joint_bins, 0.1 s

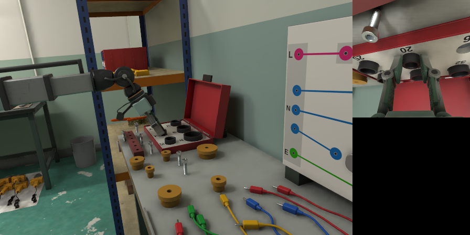R joints 2 92 100 103 -7 -65 15, 814 -47 39, 44 -13 -89, 26 96 -1, 31. Torso joints 524. Camera 611 -871 310, 30 92 -26, 94 -33 -8

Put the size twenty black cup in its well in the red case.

128 128 128 128 128 128 128 187 128
